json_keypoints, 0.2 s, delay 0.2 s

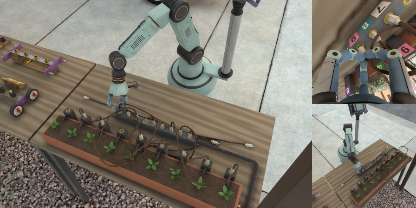R 470 -181 926, 36 11 -93, 89 26 37, 3, tips 0 -7 129, 10 4 133, -10 5 133. Base. Camera 1097 352 1908, -57 -30 -77, -43 90 -3
{"arm": {"points": [427.2, -193.8, 1037.0, 460.1, -183.8, 921.5, 480.3, -178.0, 930.0], "thumb": [0.0, -6.7, 129.3], "index": [9.9, 4.1, 133.5], "middle": [-9.5, 4.6, 132.9]}, "base": [0.0, 0.0, 0.000]}

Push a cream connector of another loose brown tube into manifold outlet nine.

{"arm": {"points": [426.9, -194.0, 1031.3, 460.2, -183.9, 916.0, 478.1, -178.7, 923.4], "thumb": [0.0, -5.7, 128.5], "index": [-1.2, -0.8, 126.5], "middle": [0.9, -0.9, 126.0]}}
